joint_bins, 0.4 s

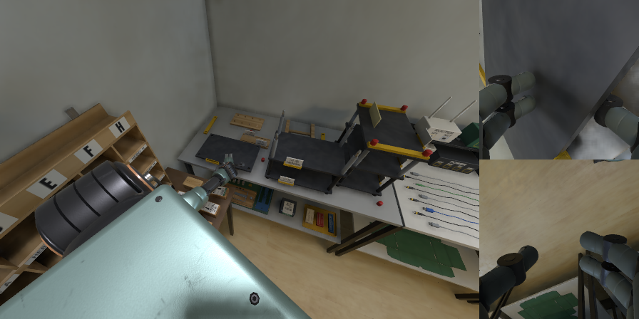R joints -40 12 130 0 -85 -70, 227 -301 883, 9 -15 -98, 21 97 -12, 36, tips 0 -27 145, 12 26 147, -12 26 147. L joints 6 18 67 -27 -39 63, 554 503 837, 56 52 -65, -48 -44 -76, 40, tips 0 29 145, 12 -28 146, -12 -28 147. Torso joints 856. Base. Head 40 50. Camera 111 50 1613, 49 41 -77, 64 -77 0

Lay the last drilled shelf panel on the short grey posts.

128 128 128 128 128 128 73 128 128 128 128 128 128 128 128 128 128 128 128 128 128 128 42 128 119 128 128 138 128 128 138 128 128 128 128 128 128 128
